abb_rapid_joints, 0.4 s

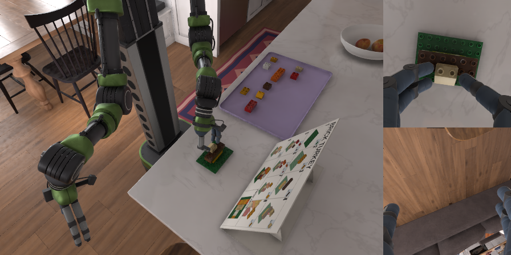R joints 55 29 89 -32 -115 -54, 387 -744 183, 27 -40 -88, 94 -6 32, 126, tips 0 -75 146, 12 74 147, -12 74 147. L joints -48 25 77 16 -64 134, 498 -241 79, 23 4 -97, 6 -100 -2, 34, tips 0 24 144, 12 -26 147, -12 -27 146. Torso joints 764. Base. Camera 827 -681 872, -43 45 -78, 78 63 -7
T_ROB_R: MoveAbsJ [54.6,28.8,88.5,-31.7,-114.7,-53.7], vmax, fine, tool0;
T_ROB_R: g_MoveTo 126.1;
T_ROB_R: Set_thumb [0.0,-74.9,145.6];
T_ROB_R: Set_index [11.5,73.7,146.7];
T_ROB_R: Set_middle [-11.5,73.7,146.7];
T_ROB_L: MoveAbsJ [-47.7,25.0,76.5,16.4,-64.2,134.1], vmax, fine, tool0;
T_ROB_L: g_MoveTo 33.7;
T_ROB_L: Set_thumb [0.0,24.2,143.9];
T_ROB_L: Set_index [11.5,-26.2,146.8];
T_ROB_L: Set_middle [-11.5,-27.1,146.4];
Set_torso [763.8];
Set_base [0.0,0.0,0.0];

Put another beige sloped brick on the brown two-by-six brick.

T_ROB_R: MoveAbsJ [54.6,28.8,88.6,-31.7,-114.7,-53.7], vmax, fine, tool0;
T_ROB_R: Set_index [11.5,73.6,146.8];
T_ROB_R: Set_middle [-11.5,73.6,146.8];
T_ROB_L: MoveAbsJ [-43.2,20.9,89.4,14.8,-72.9,141.3], vmax, fine, tool0;
T_ROB_L: g_MoveTo 45.0;
T_ROB_L: Set_thumb [0.0,31.3,145.1];
T_ROB_L: Set_index [11.5,-31.5,146.8];
T_ROB_L: Set_middle [-11.5,-31.0,146.4];
Set_base [-0.1,0.1,0.0];
